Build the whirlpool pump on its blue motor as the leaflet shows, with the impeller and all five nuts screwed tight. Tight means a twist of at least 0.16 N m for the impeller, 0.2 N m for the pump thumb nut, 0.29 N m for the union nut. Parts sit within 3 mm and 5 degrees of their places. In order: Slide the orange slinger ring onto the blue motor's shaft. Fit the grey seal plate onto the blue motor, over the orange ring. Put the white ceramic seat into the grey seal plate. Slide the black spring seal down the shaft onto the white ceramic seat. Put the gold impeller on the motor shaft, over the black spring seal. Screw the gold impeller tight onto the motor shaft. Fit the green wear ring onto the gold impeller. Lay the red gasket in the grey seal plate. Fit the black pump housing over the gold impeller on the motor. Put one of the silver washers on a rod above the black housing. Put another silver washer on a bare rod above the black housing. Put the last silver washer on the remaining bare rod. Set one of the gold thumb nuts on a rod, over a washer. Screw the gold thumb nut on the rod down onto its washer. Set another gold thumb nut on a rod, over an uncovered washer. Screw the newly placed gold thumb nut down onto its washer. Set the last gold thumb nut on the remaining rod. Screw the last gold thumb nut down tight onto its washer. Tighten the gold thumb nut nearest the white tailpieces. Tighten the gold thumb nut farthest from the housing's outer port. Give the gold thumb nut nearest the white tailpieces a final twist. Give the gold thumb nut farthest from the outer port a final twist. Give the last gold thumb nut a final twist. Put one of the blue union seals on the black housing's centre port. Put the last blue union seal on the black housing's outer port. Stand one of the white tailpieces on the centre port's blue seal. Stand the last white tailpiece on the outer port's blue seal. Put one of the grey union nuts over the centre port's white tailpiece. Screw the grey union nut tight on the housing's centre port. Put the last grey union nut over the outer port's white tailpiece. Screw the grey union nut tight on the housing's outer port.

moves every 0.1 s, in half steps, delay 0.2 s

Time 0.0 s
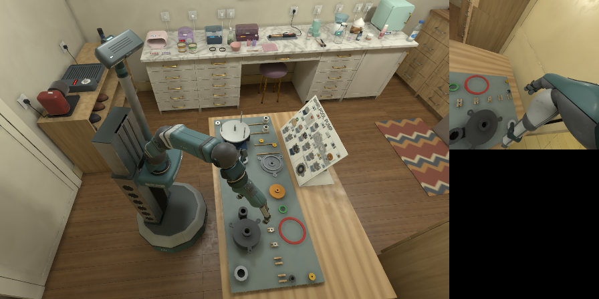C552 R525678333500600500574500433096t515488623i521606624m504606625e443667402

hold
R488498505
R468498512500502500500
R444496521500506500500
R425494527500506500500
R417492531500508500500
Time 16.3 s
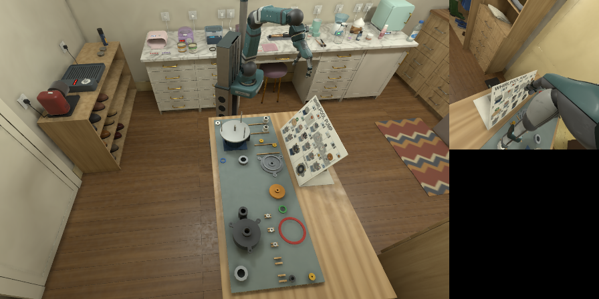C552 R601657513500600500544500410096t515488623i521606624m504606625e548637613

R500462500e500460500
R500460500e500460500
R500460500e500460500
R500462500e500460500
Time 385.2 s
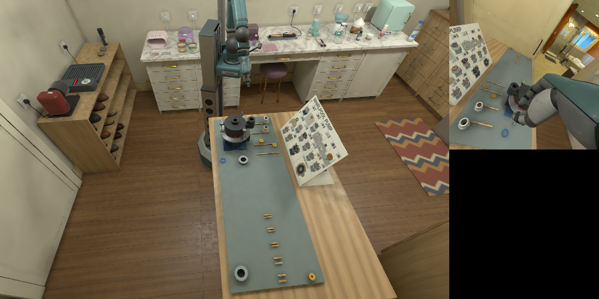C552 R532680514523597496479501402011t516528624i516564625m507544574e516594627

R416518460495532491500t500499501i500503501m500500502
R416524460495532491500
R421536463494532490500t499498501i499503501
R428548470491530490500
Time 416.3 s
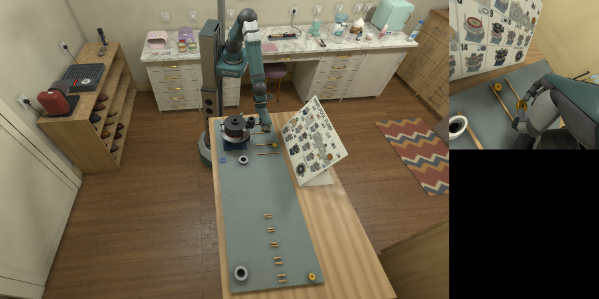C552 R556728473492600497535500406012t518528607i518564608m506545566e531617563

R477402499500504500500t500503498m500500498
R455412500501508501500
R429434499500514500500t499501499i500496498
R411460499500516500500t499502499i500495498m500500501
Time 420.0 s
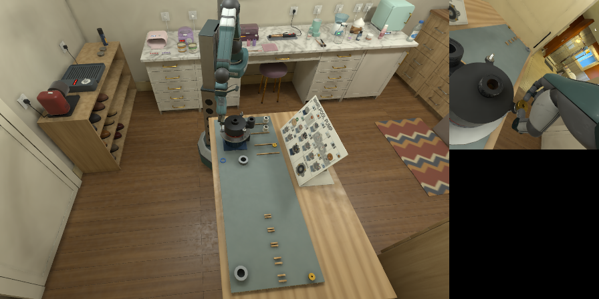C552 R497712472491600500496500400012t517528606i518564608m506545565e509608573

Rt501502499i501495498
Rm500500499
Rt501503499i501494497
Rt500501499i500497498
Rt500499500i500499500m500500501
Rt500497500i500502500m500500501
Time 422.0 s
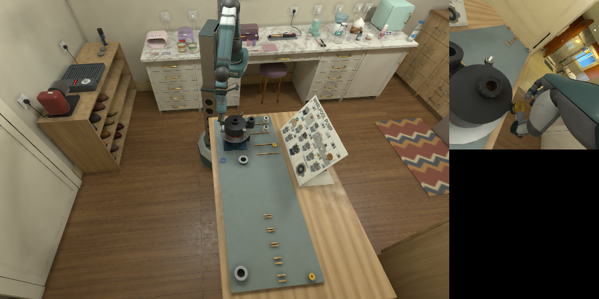C552 R497709473491600500496500400020t517523606i517571608m506544574e509607574

hold
Rt500498504i499504505
Rt501489513i498514514
Rt500477517i498526516
Rt500470512i500528509
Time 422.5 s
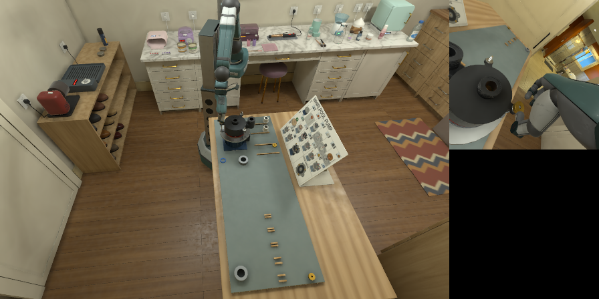C552 R497709472491600500496500400023t517521609i516574611m506544574e509607574

Rt499476504
Rt498487500i501508499
Rt498495499
hold
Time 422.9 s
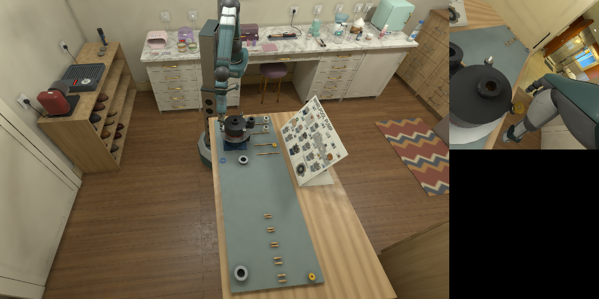C552 R497709473491600500496500400066t517493624i515604624m506544574e509607574

R500498500t500509501i500494502
R500486500t500516501i500488502
R500472500t500515501
R500466500t500512500i500488500
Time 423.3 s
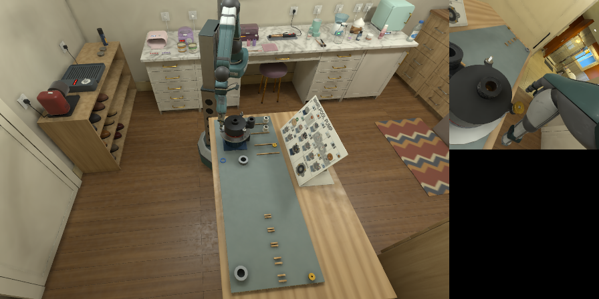C552 R497709472491600500496500400066t515493624i515603625m506544574e509607574

R500466500501502499500t500512500i500490500
R500466500500508494500t500513500i500489500
R500472500499512490500t500513500i500489500
R500496500499514490500t500510500i500490500
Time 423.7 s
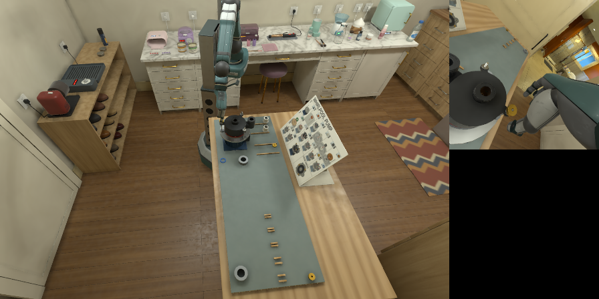C552 R497702472492600501495500400040t515510624i515587626m506544574e510606577

R500518500499514490500t500507500i500489500
R500530500499510493500t500500499i500497500
R500528500t500506499i500492499m500500498
R500516500t500499500i500497499m500500501
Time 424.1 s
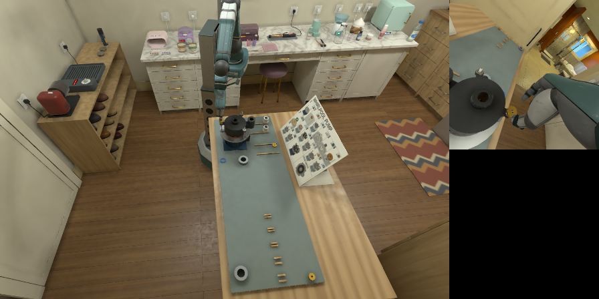C552 R497702472500600500485500401022t515522625i515574626m506544574e510605577

R500506500t500504500i500493499m500500499
Rt500499500i500499500m500500501
Rt500504499i500495499m500500499
Rt500499500i500502500m500500501
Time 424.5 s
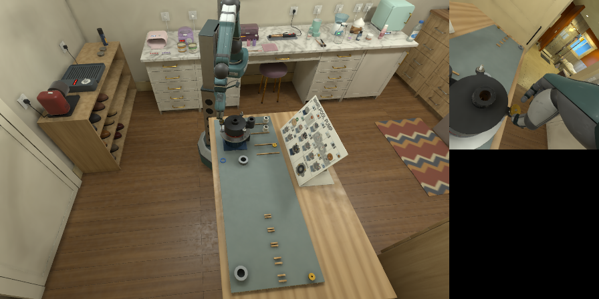C552 R497705472500600500484500401019t515523624i515570625m506544573e509606576

hold
Ri500503501
hold
R500502500
R499512501
R500524503
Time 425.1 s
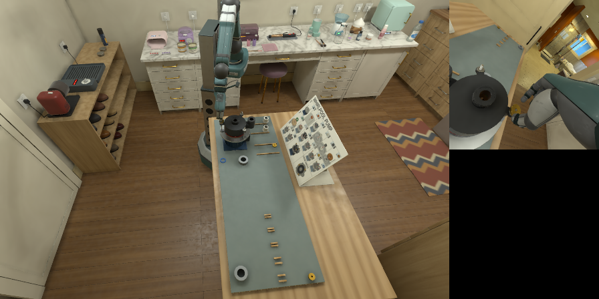C552 R497705472500600500484500401019t515523624i515570625m507544574e509606576

R501526501
R500520500
R500510500
hold
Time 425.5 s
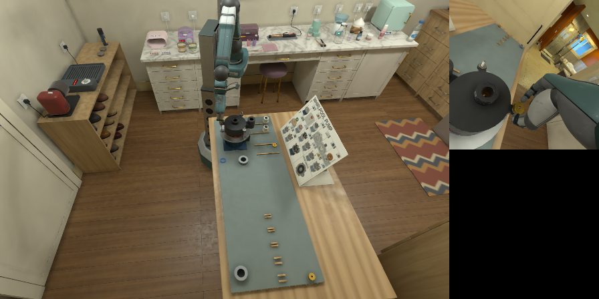C552 R497709473500600500484500401019t515523624i515570625m507544574e509607574

R500500500
hold
Rt500504500i500495500
hold
Ri500495500
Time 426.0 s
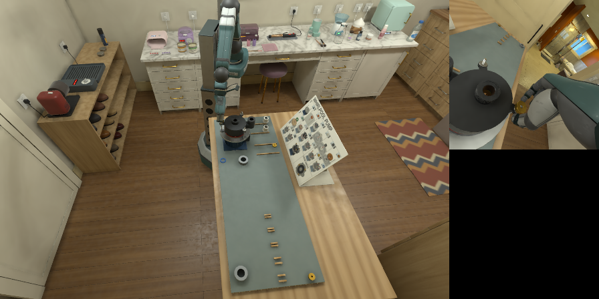C552 R497711473500600500484500401019t515523624i515570625m507544574e509608573

Rt500503501i500495500
Rt500503501i499500500
Rt500504500
Rt500502499i501495499
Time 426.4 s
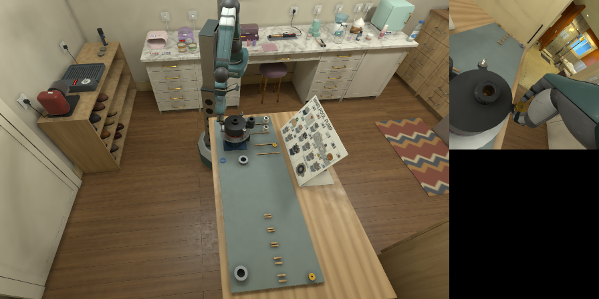C552 R497711472500600500484500401012t515527625i515566626m507544574e509608573

Rt500506498i501489498m500500499
Rt500509497i502485496m500500497
Rt501511497i502486496
Rm500500497
Rm500500497
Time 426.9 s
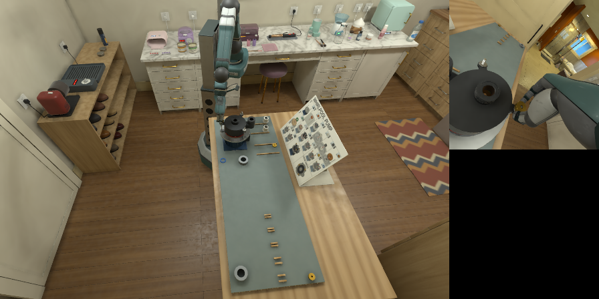C552 R497711472500600500484500401010t515529624i515564626m507544572e509608573

Rt500511497m500500497
Rm500500497
hold
Rm500500497
hold
Rm500500497
hold
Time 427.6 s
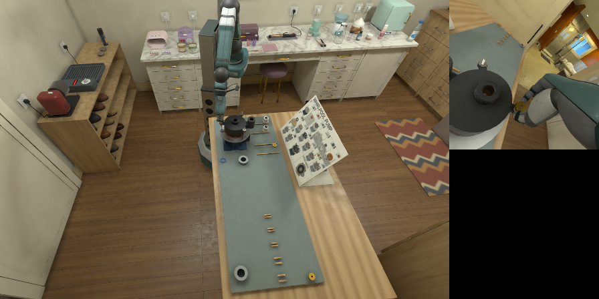C552 R497711472500600500484500401010t516529624i515564626m507544567e509608573

hold
Rt501506498i501494498m500500502
Rt500496500i500504500m500500503
Rt498495500i501504500m500500504
Rt493497500i507502500m500500503
Rt487502500i512498500m500500503
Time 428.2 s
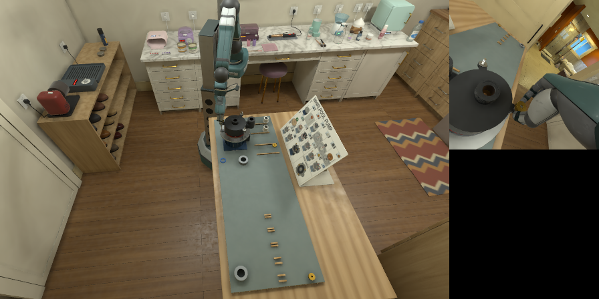C552 R497711473500600500484500401011t516528624i515566626m507544566e509608573

Rt486506500i514494500
Rt490508500i509493500m500500502
Rt499509500i502491499
Rt506512499i495488497
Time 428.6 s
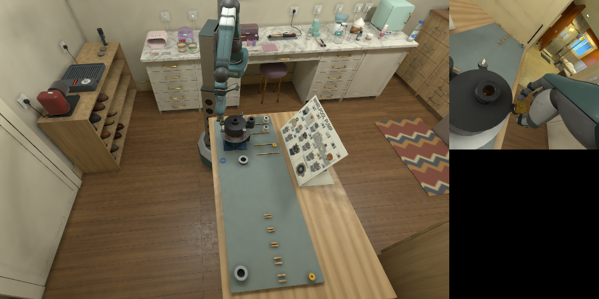C552 R497711473500600500484500401012t504528624i527566626m507544570e509608573

Rt510513498i493487496m500500501
Rt511508499i494491497
hold
Rt511507499i494491497
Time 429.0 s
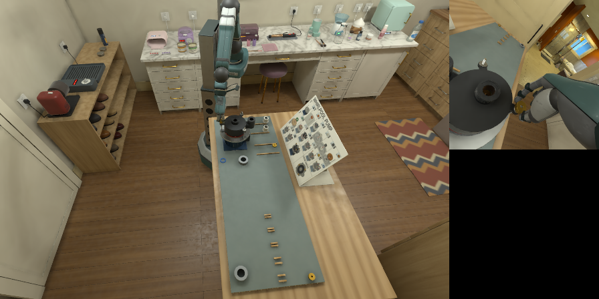C552 R497711473500600500484500401001t502535624i529558625m507544571e509608573

Rt511508498m500500501
Rt512510497i493491496
Rt513511496i494490496
Rt512512496i494489496
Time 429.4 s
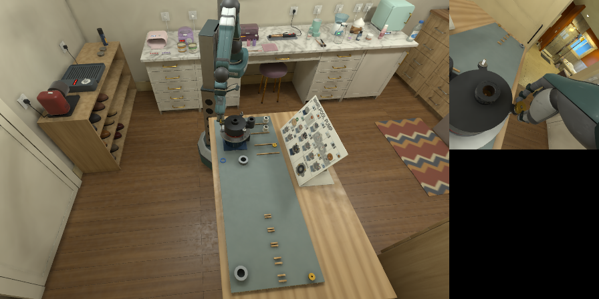C552 R497710472500600500484500401005t505532625i525560626m507544572e509608573

Rt510513496i496488496
Rt509514496i498487496
Rt504499500i498501500
Rt502496500i499504500
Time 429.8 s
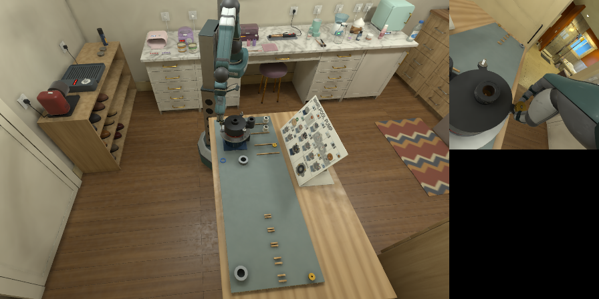C552 R497711472500600500484500401010t514530625i517564626m507544572e509608573

Rt500495499
Rt495497499i503503499
Rt489500500i510500500
Rt484505500i514496500
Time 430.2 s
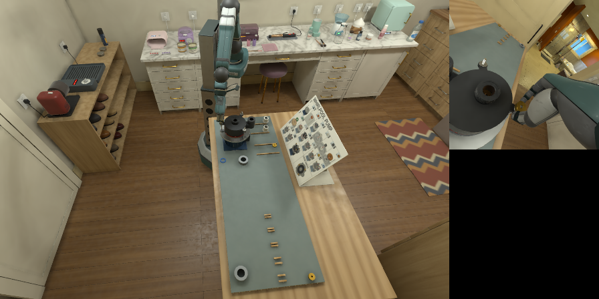C552 R497711473500600500484500401013t517527625i515567626m507544572e509608573

Rt486507500i513493500
Rt494509499i506491499
Rt503511499i498489498
Rt509513499i493487497
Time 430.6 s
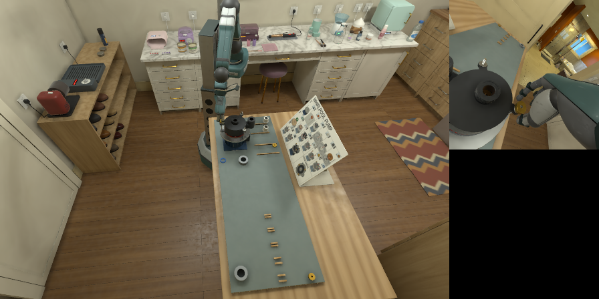C552 R497711473500600500484500401011t502529624i529565626m507544572e509608573

Rt511508500
Rt511507499i495491497
Rt511508499i495491497
Rt511508498i494491496
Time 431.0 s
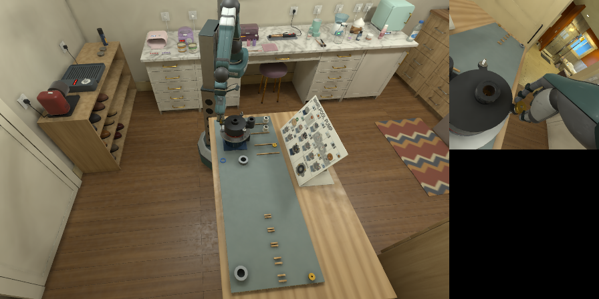C552 R497710473500600500484500401001t502535624i528558626m507544572e509608573

Rt511509497i493491496
Rt512510496i493490495
Rt512511496i494489496
Rt511513496i495488496
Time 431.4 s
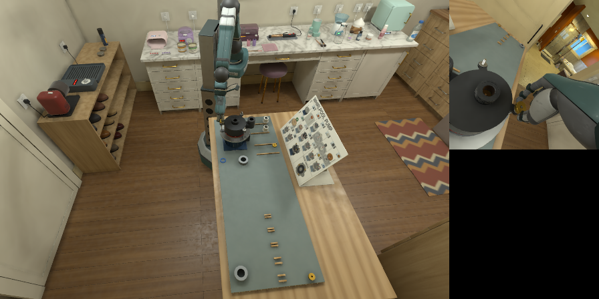C552 R497710473500600500484500401006t506532625i524561626m507544572e509608573

Rt509513496
Rt504500500i498500500
Rt502497500i499503500
Rt501495500i499504500
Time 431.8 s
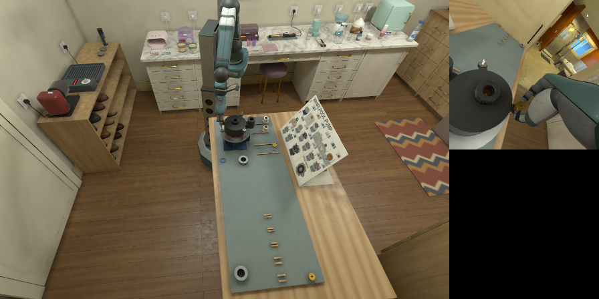C552 R497711472500600500484500401010t515530624i515564626m507544572e509608573

Rt498496499i501503499
Rt492499500i508501500
R500500500t486503500i514497500
Rt485507500i515493500
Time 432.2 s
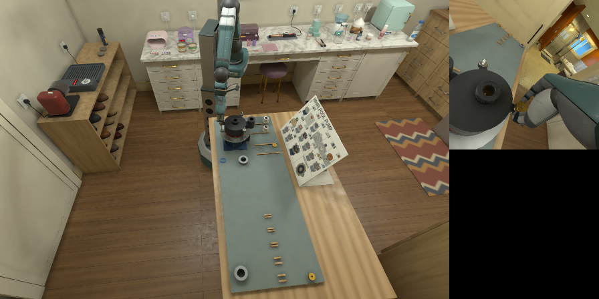C552 R497711473500600500484500401016t516525624i515568626m507544572e509608573

Rt490508500i509492500
Rt499510500i500490499
Rt507513499i494488497
Rt510513498i492487496
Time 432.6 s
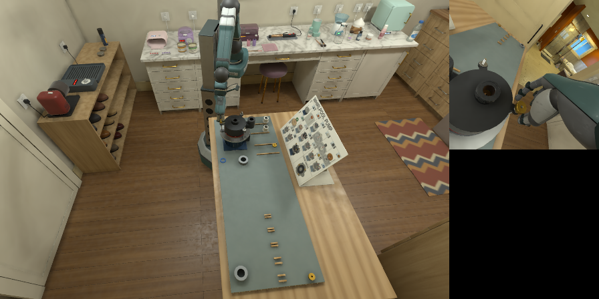C552 R497711473500600500484500401008t500530624i531563626m507544572e509608573

Rt511508499i494491497
Rt511507499i495491497
Rt512508498i495491496
Rt512509497i494491496
